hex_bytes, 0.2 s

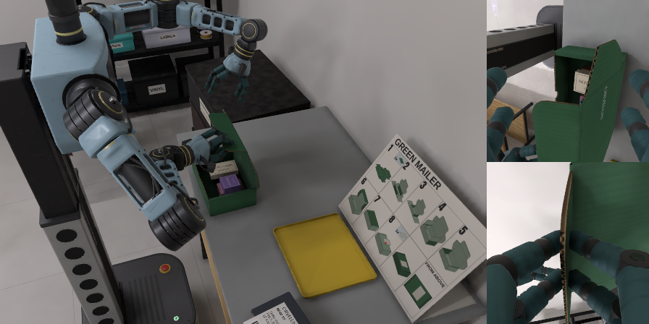R -65 801 1001, 76 16 63, -17 98 -5, 0, tips 19 -6 130, 19 6 131, -19 5 129, -19 -7 131. L -74 757 1202, -43 89 -14, 84 46 29, 95, tips 18 56 131, 19 -56 131, -19 -56 131, -19 56 131. Base. Camera 1815, -1 66 75, 100 2 0

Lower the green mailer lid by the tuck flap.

8028067FD8107FC7F9FFF80080080080080080080080080080080080059480685F80F80580C29A8007F280080080C80280080C8028007F3802800800800
